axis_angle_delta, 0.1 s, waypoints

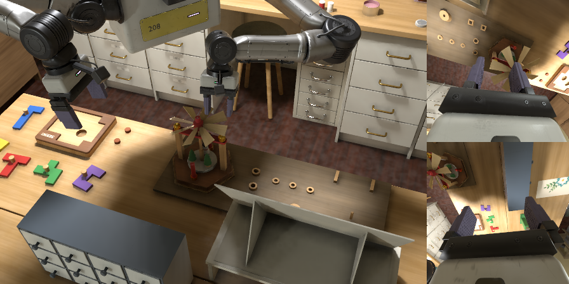R 389 -343 525, 18 12 -98, 66 -75 3, 94. L 339 -4 323, 23 -20 -95, -64 -77 1, 50. Base. Camera 1169 -419 1149, -63 30 -72, 47 88 -5

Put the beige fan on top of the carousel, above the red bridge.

done
